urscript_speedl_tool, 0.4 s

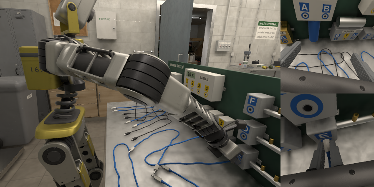R 344 372 432, 65 74 13, 21 -1 -98, 12. L 69 192 1020, 82 56 -10, -12 0 -99, 110. Base. Camera 445, 0 29 96, 100 -1 0

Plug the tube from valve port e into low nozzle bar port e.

speedl(in_tool([-0.005, -0.001, -0.001, -0.01, -0.01, -0.01]), a=5) # right
rq_move(199) # right
speedl(in_tool([-0.015, 0.042, 0.005, -0.14, -0.02, 0.10]), a=5) # left
rq_move(19) # left
set_base([-0.001, 0.000, -0.002])
